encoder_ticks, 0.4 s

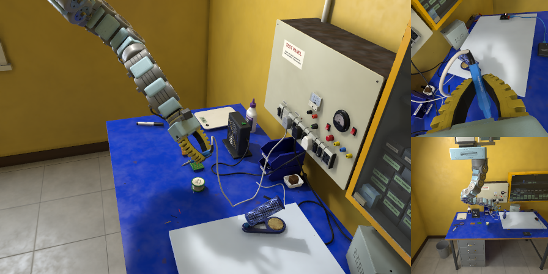R joints -42 -12 -31 32 -16 -11 -39, 372 253 1026, 66 39 -64, 48 -88 -4, 13. Torso joints 565. Base. Camera 1106 -31 1636, -77 30 -56, 34 94 3
1573,1915,1696,2412,1866,1919,1600,13,565,0,0,2048

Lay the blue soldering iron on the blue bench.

1439,1888,1629,2420,1641,1971,1866,1,563,0,0,2048
